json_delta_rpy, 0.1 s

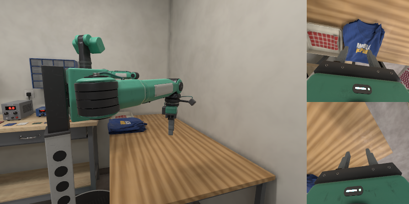R 333 -518 241, 0 0 -100, -72 -70 0, 50. L 535 287 308, 0 2 -100, -29 -96 -2, 60. Base. Camera -98 -1018 477, 54 83 -15, 84 -55 1

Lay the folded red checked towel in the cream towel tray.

{"left": {"position": {"x": -0.7, "y": -12.4, "z": 0.8}}}
